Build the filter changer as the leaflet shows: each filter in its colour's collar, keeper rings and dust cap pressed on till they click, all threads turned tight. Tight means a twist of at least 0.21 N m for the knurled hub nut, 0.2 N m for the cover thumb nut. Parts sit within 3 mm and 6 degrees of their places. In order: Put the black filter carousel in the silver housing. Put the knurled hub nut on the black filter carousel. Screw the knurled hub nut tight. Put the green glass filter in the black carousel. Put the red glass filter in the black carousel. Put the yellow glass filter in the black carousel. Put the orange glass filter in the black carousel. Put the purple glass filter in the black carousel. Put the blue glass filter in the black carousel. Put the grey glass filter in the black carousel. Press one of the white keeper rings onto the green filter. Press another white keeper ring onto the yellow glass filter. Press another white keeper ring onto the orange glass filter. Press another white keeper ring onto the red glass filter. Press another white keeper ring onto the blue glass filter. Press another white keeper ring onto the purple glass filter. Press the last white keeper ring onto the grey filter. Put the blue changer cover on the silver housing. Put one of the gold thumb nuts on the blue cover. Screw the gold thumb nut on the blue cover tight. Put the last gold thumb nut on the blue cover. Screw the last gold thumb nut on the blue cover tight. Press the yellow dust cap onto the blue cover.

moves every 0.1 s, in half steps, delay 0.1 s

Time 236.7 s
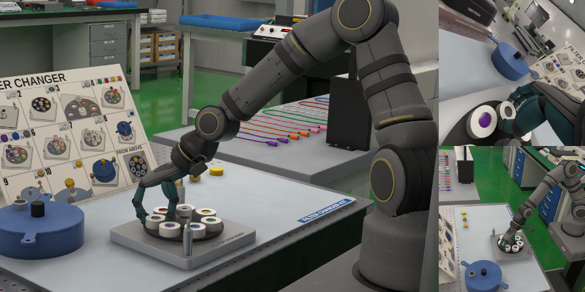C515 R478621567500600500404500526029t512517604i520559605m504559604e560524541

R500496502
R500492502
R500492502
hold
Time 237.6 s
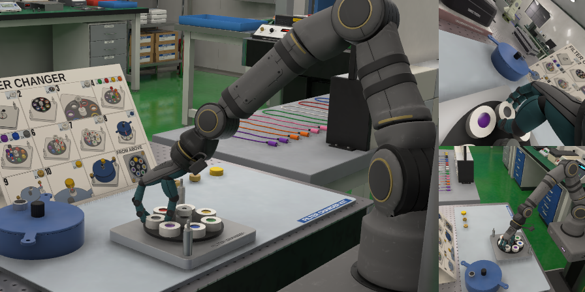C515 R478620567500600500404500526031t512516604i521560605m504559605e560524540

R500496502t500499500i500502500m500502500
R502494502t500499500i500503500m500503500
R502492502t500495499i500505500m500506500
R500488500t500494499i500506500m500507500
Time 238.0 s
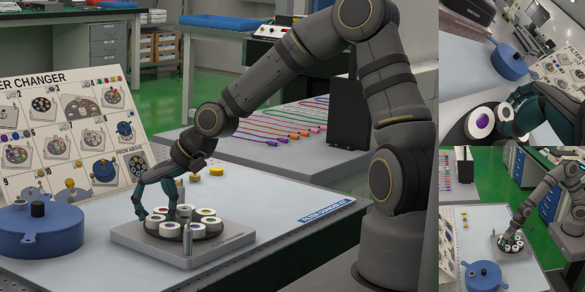C515 R478619567500600500404500526038t512513604i521564605m504563605e561523540

R496478499t500497500i499503500m501504500
R490466498t500504500i499498500m501498500
R470462498500494500500t501507500m501497500
R444466496500488500500t500503500i500498500m500499500
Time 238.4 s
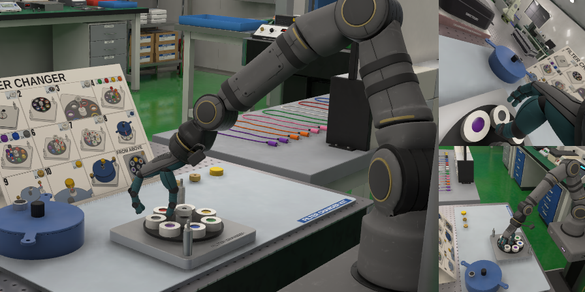C515 R476614567500600500403500526039t512513604i520565605m505565605e561522539

R408470493500482500500t500503500i500499500m500499500
R382474490500482500500t500507500i500496500m500497500
R366476487500482500500t500501500i500499500m500500501
R360480486502482500500t501506500i500497500m500497500e410568526
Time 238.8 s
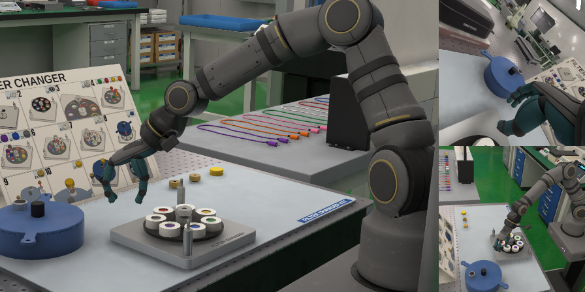C515 R458610566501600499401501516032t513518604i520562605m505563605e551528542

R358482488502480500500t500497500i500502500m500501500
R360484488502482502500
R380488490500482502500i500502500m500501500
R404494490502482502500
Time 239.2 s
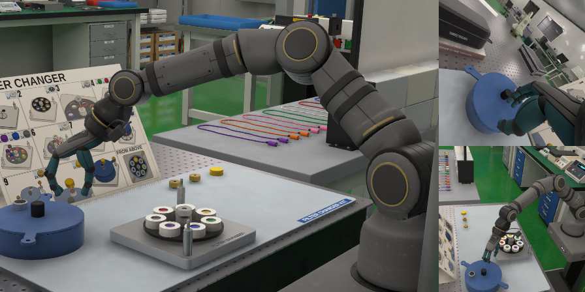C515 R435607563501600500400501505035t513516604i520564605m505564605e535543545

R432500495502484502500
R452504497502488502500
R474504499500492502500
hold
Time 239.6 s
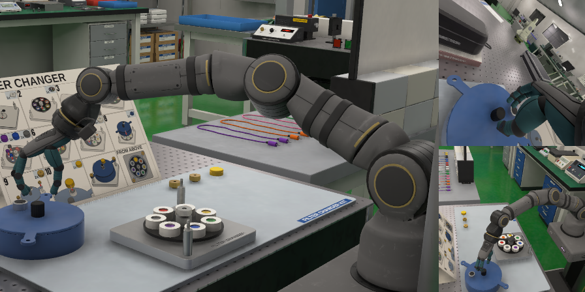C515 R425608562501600500400501496036t513515604i520564605m505564605e525555543

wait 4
R502498502
hold
hold
R504516503
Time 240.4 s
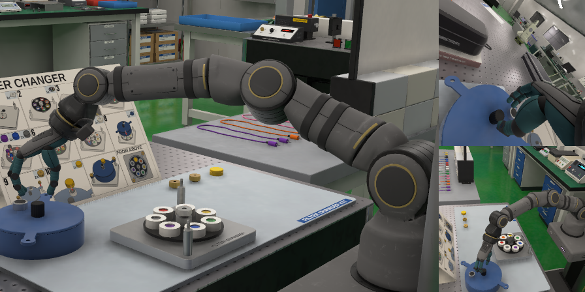C515 R425607562500600500400500496036t513515604i520564605m505564605e525555543

R506532503
R506542503
R502538502t500503500i500497500m500498500
R500530500t500505500i500495500m500495500
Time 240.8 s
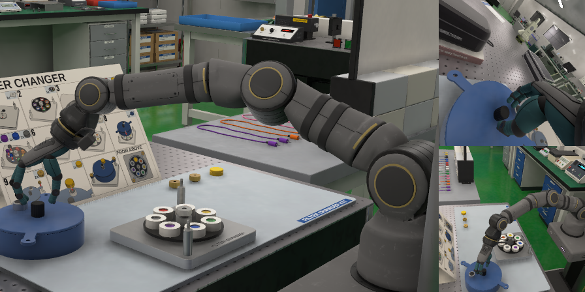C515 R425613563500600500400500496035t513515604i520563605m505563605e526556545

R500520500i500495500
R502510500t500504500i500495500m500495500
R502504500t500503500i500495500m500496500
Rt500503500i500495500m500496500
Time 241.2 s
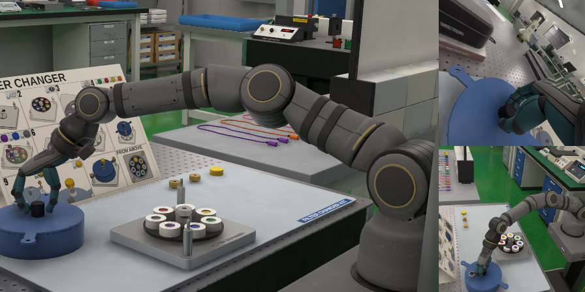C515 R425616563500600500400500496024t513520604i520557605m505557605e525557545

Rt500503500i500495500m500496500
Rt500503500i500499500m500496500
Rt500504500m500495500
R502498500t500499500i500498499m501500500
R502494500t500505499i499494499m500498499
R502484500t501509498i499492498m500496498
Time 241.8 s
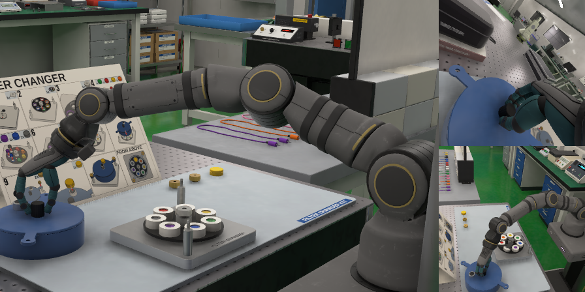C515 R425616563500600500400500496020t513522604i520555606m506554605e525557545

R504468501i499493499
R514452503t501510497i499493498m500496498
R529440506t501512497i499493498m500495498
R561434509t501513497i499492498
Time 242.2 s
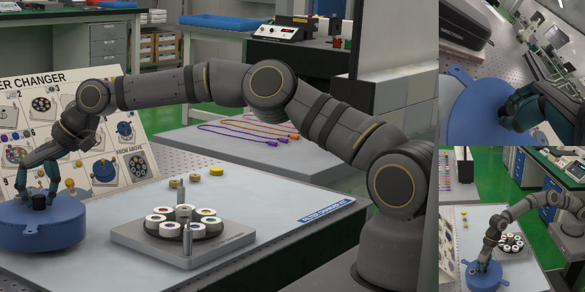C515 R427610563500600500400500496018t513523604i520554606m506553605e528553545

R592436511t501513496m499495498
R614446513
R624460513t502513496i499491497
R628470514
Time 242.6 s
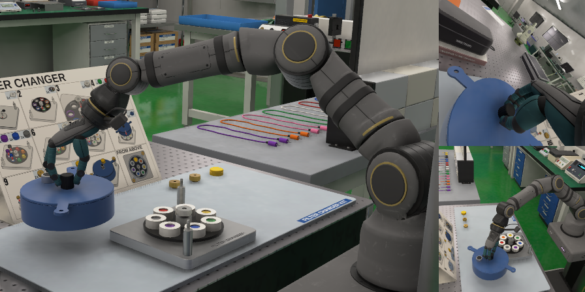C515 R443601565500600501400500496017t512524604i521554606m505553605e543537547

R630476514
R630480514
R629484516
R629488516
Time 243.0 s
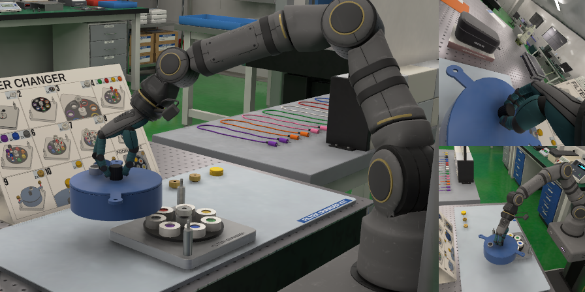C515 R465597567499600501400499496017t513524604i521554606m505552605e561526545

R627492516e594464467
R622498513e586472465
R608506512e573482471
R576522508
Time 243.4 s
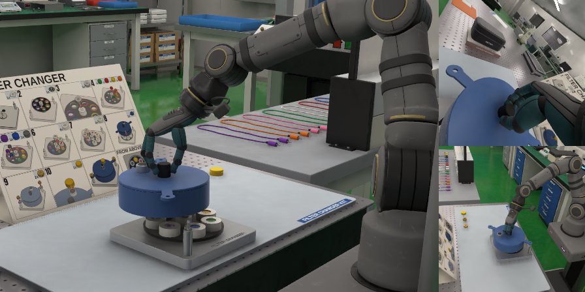C515 R486597569499600501400499496017t513524604i521554606m505552605e576521539

R540534505
R514536503
R502530502
R500516502500502500500
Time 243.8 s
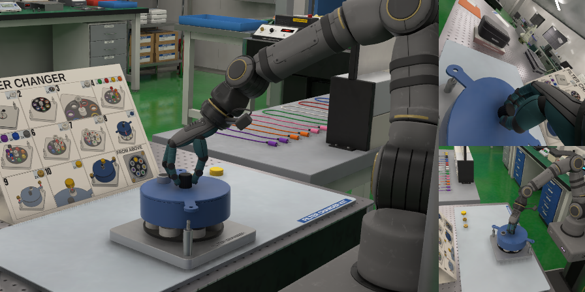C515 R491603570500600500400500496017t513524604i521554606m505552605e579522540

hold
R500500500
hold
hold
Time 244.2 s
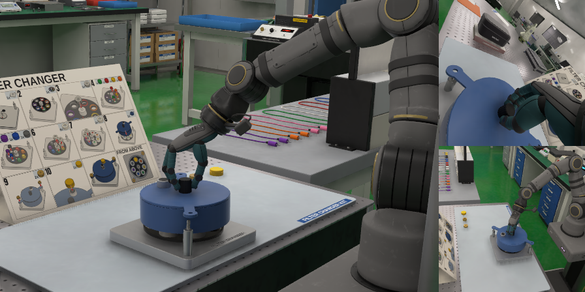C515 R491604570500600500400500497017t513524604i521554606m505552605e579522541

R500498502502502502500
R497500504503504505500
R498504502
R500506502501502504500
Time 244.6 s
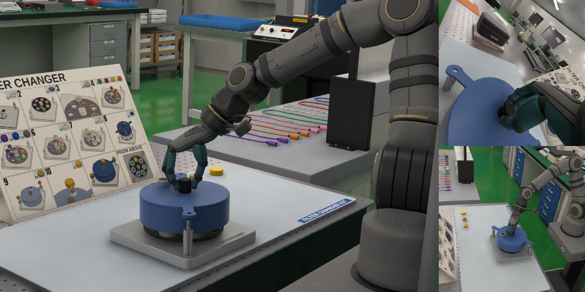C515 R490604570498600502400498498017t513524604i521554606m505552605e579522540

hold
hold
R500498500
hold
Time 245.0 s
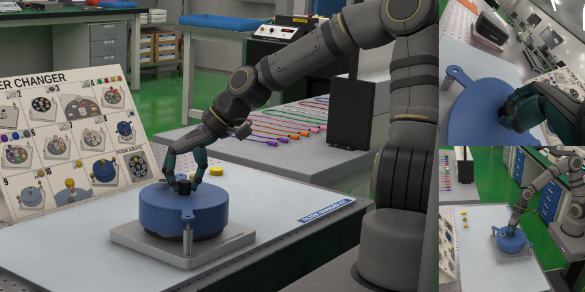C515 R490605570497600502400497498017t513524604i521554606m505552605e579522541

hold
hold
R500500500t503513497i497490497
R502502500502500500500
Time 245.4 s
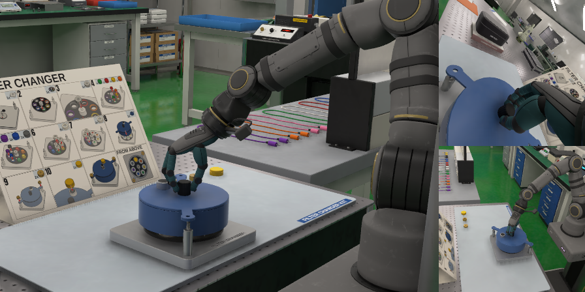C515 R490605570497600502400497498017t513524604i521554606m505552605e579522541

R502508500
R502514502
R500520502
R500524502
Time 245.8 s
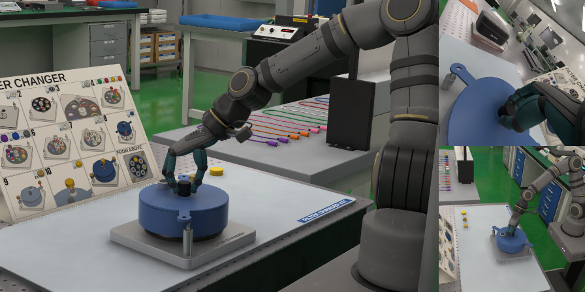C515 R490606570496600503400496498016t513524604i520554606m505552604e579522542

R502526500m501497499
R502526500t501513496i499492497m500496499
hold
hold
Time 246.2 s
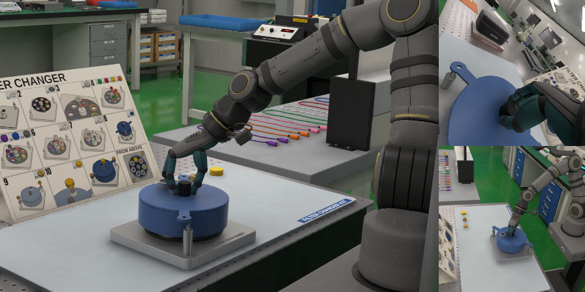C515 R490607570496600503400496499016t513524604i520554605m505551604e579523542

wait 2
R500512500
R500500500
R500486500
R502476500
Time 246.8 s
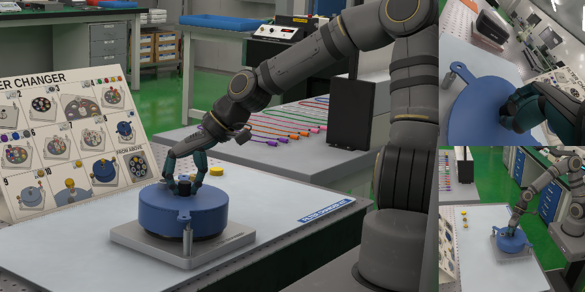C515 R490607570497600503400497499016t513524604i520554605m505551604e579522541

R500476500
hold
hold
hold
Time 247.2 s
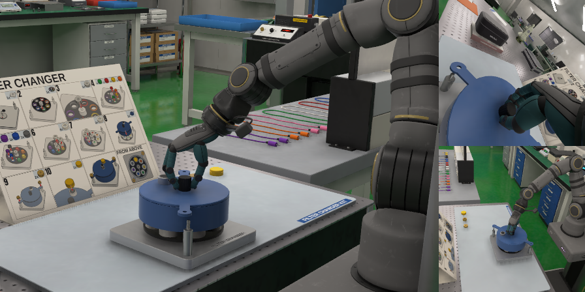C515 R490604570497600503400497498016t513524604i520554605m505551605e580521540

hold
hold
R502498502498496502500
R501500504493492503500
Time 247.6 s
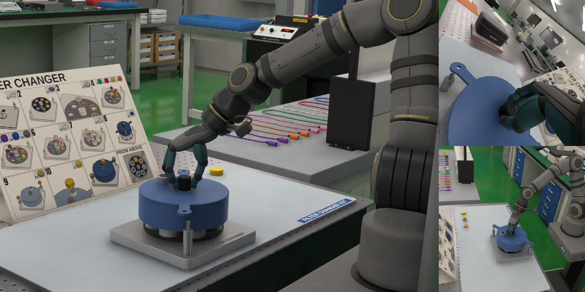C515 R490604570497600503400497498016t513524604i520554605m505551605e580522540

R501504504493492503500
R501506504
R500506500
hold
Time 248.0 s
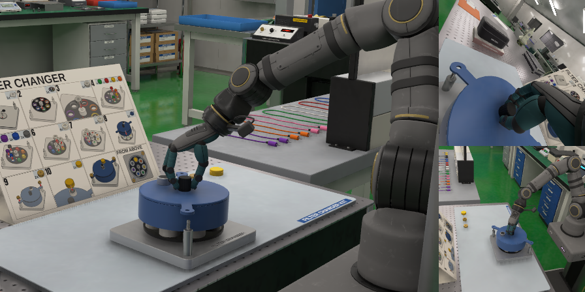C515 R490604570495600500400495495016t513524604i520554605m505551605e581524543

hold
hold
hold
hold
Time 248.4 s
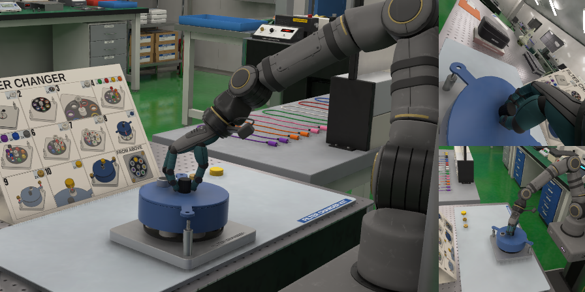C515 R490605570495600500400495495016t513524604i520554605m505551605e581524544

R500498500504498499500
R500498500507498497500
R500502500
R500504500
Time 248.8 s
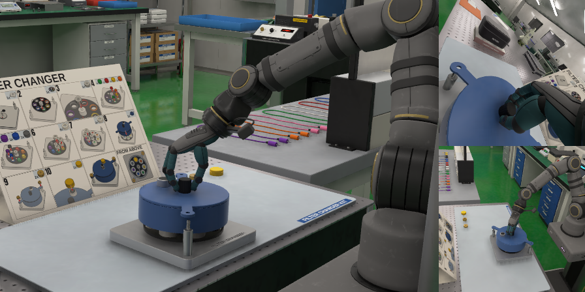C515 R490605570496600502400496494016t513524604i520554605m505551605e580523543

R500504502500500498500
hold
hold
hold
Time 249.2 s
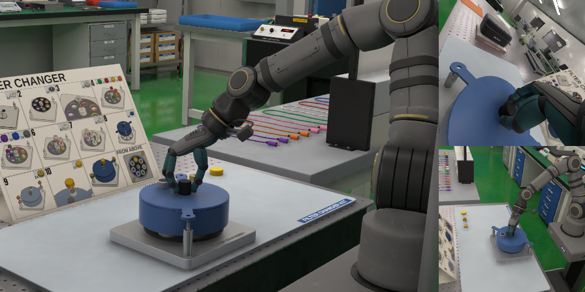C515 R490606570497600502400498494016t513524604i520554605m505551605e580523543

hold
hold
hold
R498498500
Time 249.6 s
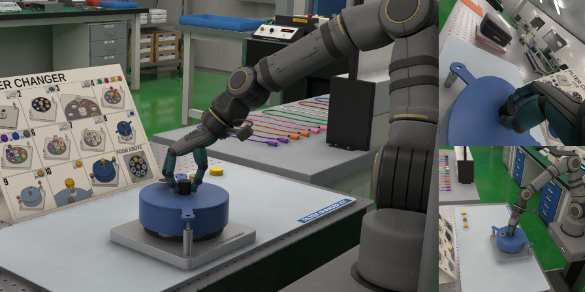C515 R490606570497600503400498494016t513524604i520554605m505551605e580523543

hold
hold
R500498500
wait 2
R502500500
R502502500
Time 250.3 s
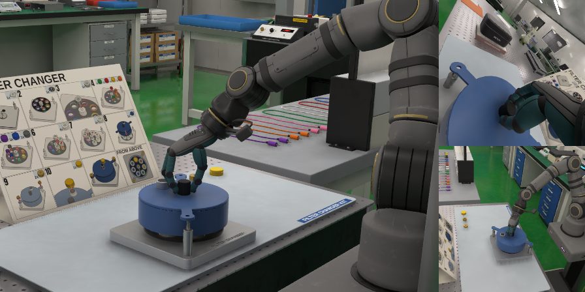C515 R490606570497600502400498494016t513524604i520554605m505551605e579523543

R502508500
R502514500502500500500
R500518500
R500518500
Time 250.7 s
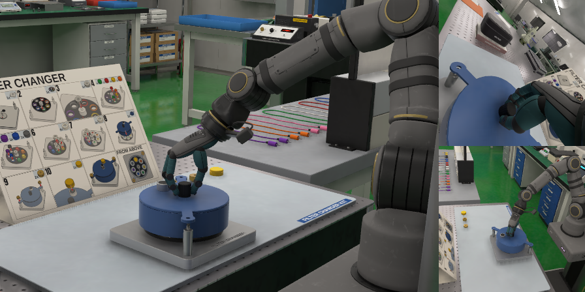C515 R490608570497600503400498493016t513524604i520554605m505551605e579523544

R500516500
R500512500
hold
hold
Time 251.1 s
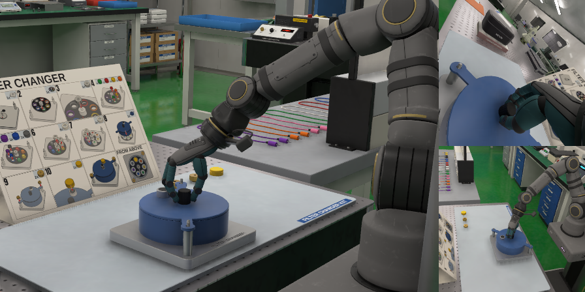C515 R490611570497600503400498493016t513524604i520554605m505551605e579524545

hold
R500502502t501506499i499495499m500497499
Rt500499500i500499500m500499500
Ri500501500m500501500
Rt500499500i500502500m500502500
Rt500498500i500503500m500503500
Rt500497500i500503500m500503500
Rt500492500i500507500m500509500
Rt500491500m500509500
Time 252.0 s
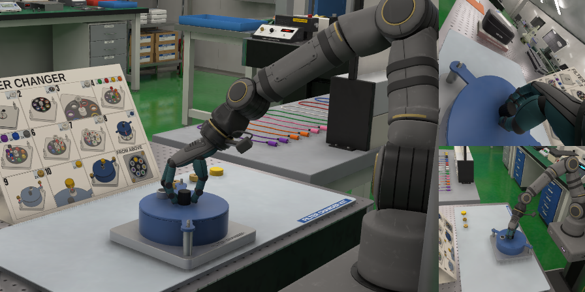C515 R490611570497600503400498494023t513521604i520558605m505555605e579524545

Rt499491500
Rt499493500
hold
hold
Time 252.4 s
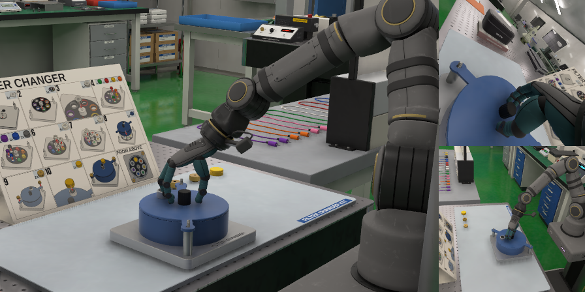C515 R490611570497600503400498494039t513511604i520563605m505563605e579524545

R500498500
R500496500t500500501
R500492500t500502501
R502486500t500505501
R502478502t500505500
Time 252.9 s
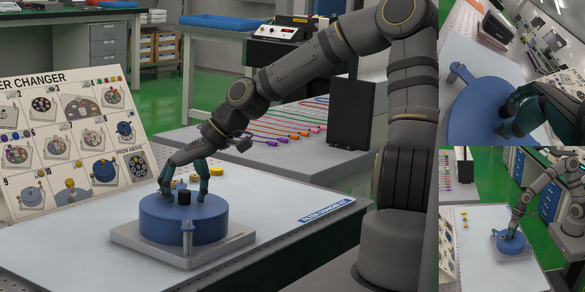C515 R490610570497600503400498494040t512511605i520563605m505563605e579524545

R500470502
R497462507498502500500m501501501
R492454519498506500500
R482452541496510497500
